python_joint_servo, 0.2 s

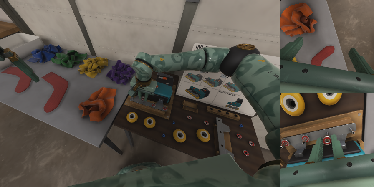R joints 93 25 -97 103 -128 99 -102, 456 -75 882, 0 -1 -100, 49 87 0, 21. L joints 146 66 -116 118 155 -121 117, 398 320 1108, 0 0 -100, -45 89 0, 110. Torso joints 288. Base. Camera 160 -12 1315, 60 -10 -80, -16 -99 0
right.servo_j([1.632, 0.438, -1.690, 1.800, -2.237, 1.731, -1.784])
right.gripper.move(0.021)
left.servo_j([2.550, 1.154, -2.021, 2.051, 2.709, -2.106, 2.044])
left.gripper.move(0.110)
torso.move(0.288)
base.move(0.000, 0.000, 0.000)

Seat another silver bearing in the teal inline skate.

right.servo_j([1.617, 0.435, -1.695, 1.795, -2.247, 1.720, -1.770])
right.gripper.move(0.000)
